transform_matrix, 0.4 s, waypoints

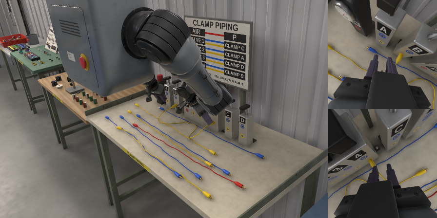R 496 64 94, 44 -20 -88, -41 -91 0, 25. L 502 429 97, 53 19 -83, 33 -94 0, 25. Base. Camera -384 -806 774, 53 73 -44, 78 -62 -9
right matrix: 0.798 -0.414 0.439 0.496 -0.361 -0.910 -0.202 0.064 0.483 0.002 -0.875 0.094; gripper: 0.025
left matrix: 0.779 0.334 0.531 0.502 0.275 -0.943 0.190 0.429 0.564 -0.002 -0.826 0.097; gripper: 0.025
base: 0.000 0.000 0.000

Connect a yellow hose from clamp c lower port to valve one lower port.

right matrix: 0.560 -0.768 0.311 0.450 -0.668 -0.640 -0.379 0.019 0.491 0.005 -0.871 0.102
left matrix: 0.611 0.690 0.388 0.478 0.579 -0.724 0.376 0.516 0.540 -0.005 -0.842 0.102
